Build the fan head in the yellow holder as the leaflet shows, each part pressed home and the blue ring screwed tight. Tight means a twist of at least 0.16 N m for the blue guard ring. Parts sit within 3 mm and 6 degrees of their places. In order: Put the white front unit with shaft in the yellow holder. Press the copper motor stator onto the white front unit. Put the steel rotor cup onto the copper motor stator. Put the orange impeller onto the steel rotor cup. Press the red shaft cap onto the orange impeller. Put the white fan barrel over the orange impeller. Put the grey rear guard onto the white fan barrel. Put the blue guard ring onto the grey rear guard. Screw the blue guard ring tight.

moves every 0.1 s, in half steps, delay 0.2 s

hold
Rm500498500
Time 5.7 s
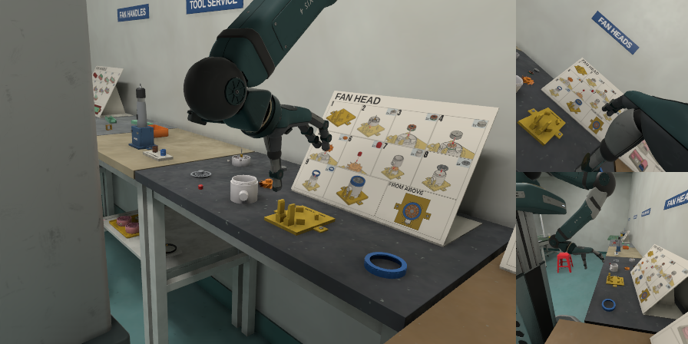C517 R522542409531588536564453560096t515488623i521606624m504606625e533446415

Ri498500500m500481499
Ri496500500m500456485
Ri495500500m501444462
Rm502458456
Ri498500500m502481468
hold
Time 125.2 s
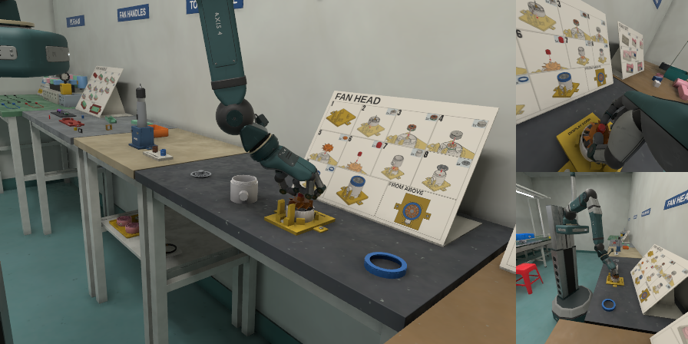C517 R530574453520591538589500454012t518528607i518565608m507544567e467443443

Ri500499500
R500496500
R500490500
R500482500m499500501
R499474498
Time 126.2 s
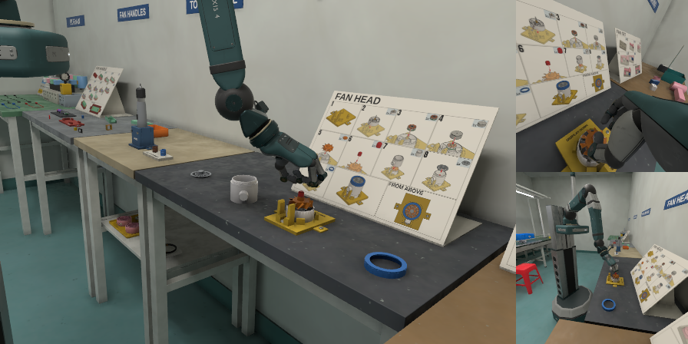C517 R529564451520591537588500453009t518530607i518564608m506544574e463433441

R497488493
R499494496
hold
hold
hold
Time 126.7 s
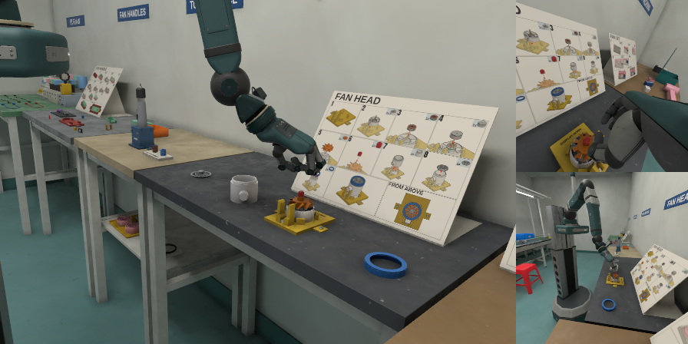C517 R528559449521591537587500451009t518530607i518564608m506544574e462429440

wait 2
Rt500499501i499501502
Rt501493509i498509511
Rt501480517i497525517
Rt501467516i498533513
Rt500468508i500527505
Rt498478501i501516499
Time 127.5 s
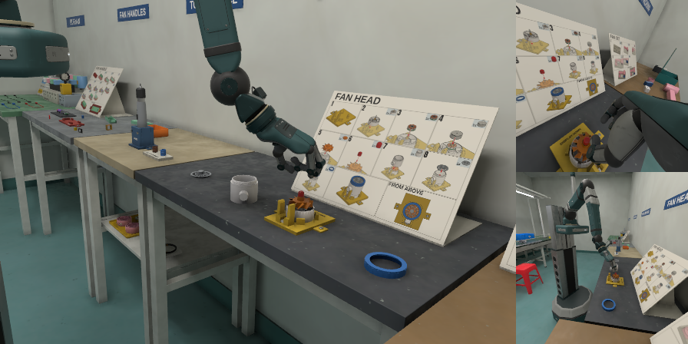C517 R528559449521591537587500452022t519522616i516575620m506544574e462429440

Rt496489498i500507498
Ri500503499
hold
hold
R498500505498496501500t500507501i500495501
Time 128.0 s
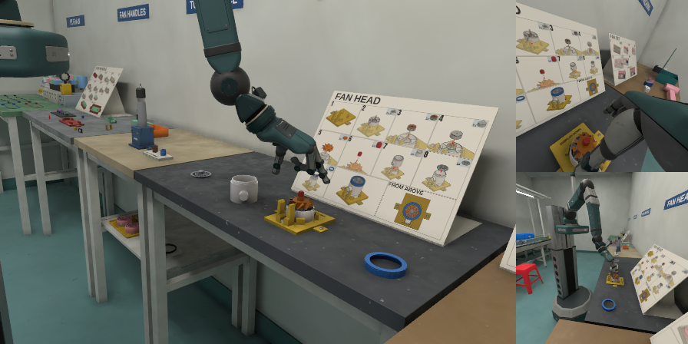C517 R528559449521591537587500452070t516489623i515603624m506544574e462429440

R493500511496492500500t500510501i500495501
R490502519491486499500t500508501i500494501
R488502524487480499500
R484502530482474498500
R479502536480470497500i500503498
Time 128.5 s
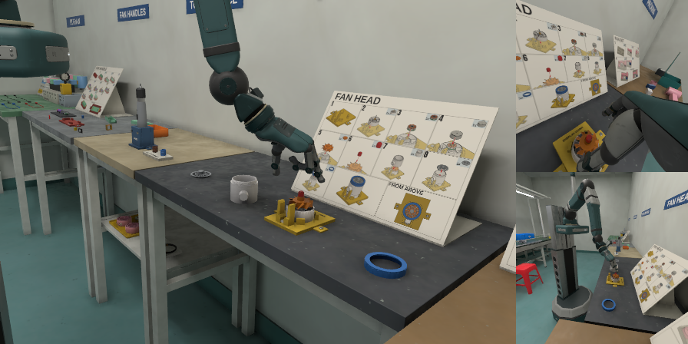C517 R526559451519592534590498457058t515497624i515596627m506544574e462429442

R478502538479470495500i500504498
R478502538479470495500i500504498
R476504537480468497500t500501500i500507498
R476504537480468497500t500505501i500503499m500500499
R476504537479470495500t500501500i500504498m501500500
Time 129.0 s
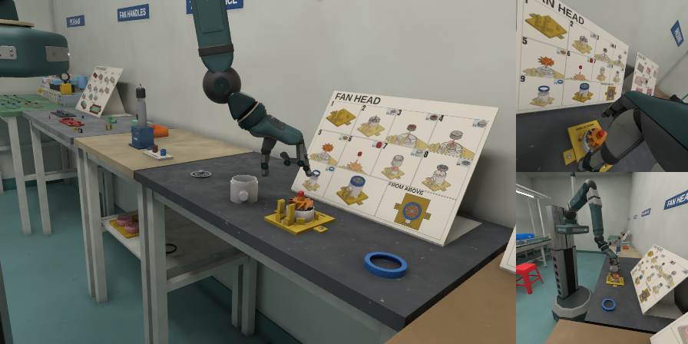C517 R520560460514597519598489486056t515497624i515593627m506544574e461428448

R474504538479470495500t500499500
R475504535479468495500
R473502536479468495500
R472504534479470495500
R472504532481470494500
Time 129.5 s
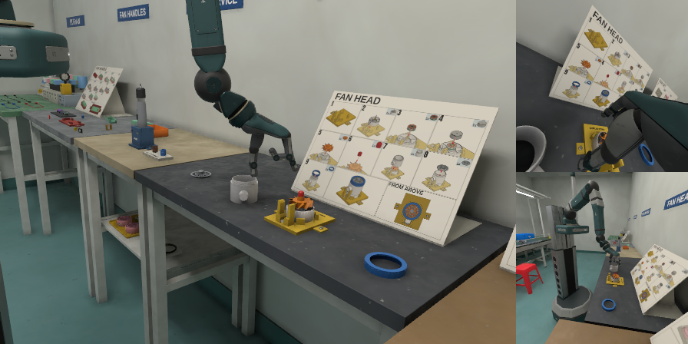C517 R515561468515599505598485514055t515498625i516593627m507544574e460428454

R471506530480470493500t500501500i500507498
R472504532480470493500t500506501i500502500m500500498
R472504532480470493500t501510501i500498500m500500497
R471504530480470493500t500510501i500495501m500500497
R470506528478470493500t500507500m500500497
